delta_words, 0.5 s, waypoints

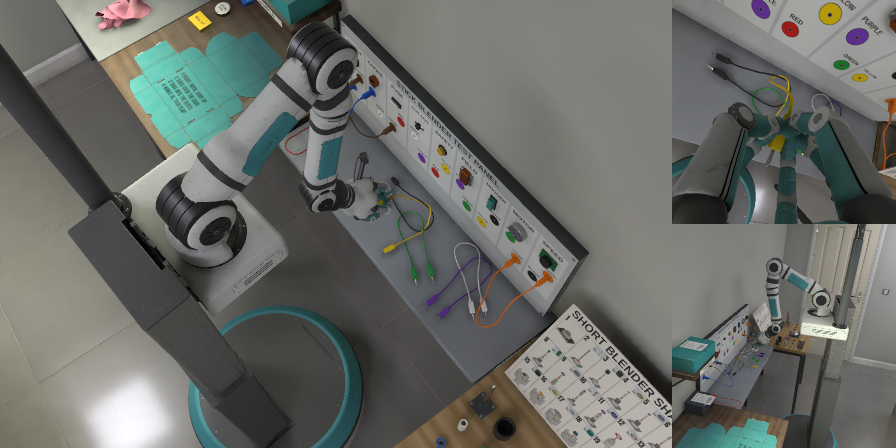R 15 1479 816, 60 74 31, 23 21 -95, 6, tips 0 -10 141, 7 -2 139, 6 8 140, -4 13 142, -12 -9 143. Base. Camera 1692, -6 89 45, 100 7 0

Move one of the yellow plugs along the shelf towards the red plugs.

R right 4 up 119 near 8 tipnear 1 cw 14 tipleft 2 close 6t500513491i482506486m487483484r508476482l524515480 B500500500
